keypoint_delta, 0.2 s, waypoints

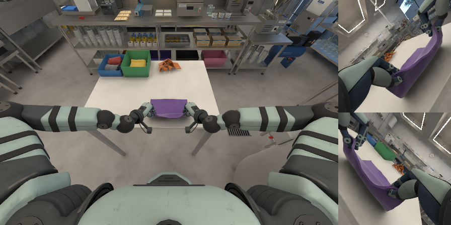R 84 512 346, -27 91 32, -26 -39 88, 0, tips 10 30 105, 15 41 105, 3 40 106, -11 38 103. L -86 512 343, 26 91 31, -28 38 -88, 0, tips 14 -29 105, 22 -40 105, 3 -43 107, -10 -39 102. Base. Head 0 56. Camera 1409, 0 83 56, 100 0 0

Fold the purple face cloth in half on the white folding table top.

R499492534507508468507513470t505523491i502488495m501493496r500501500 L501492533495507474492514468t501479492i494509496m501509496r500499500 B500500500
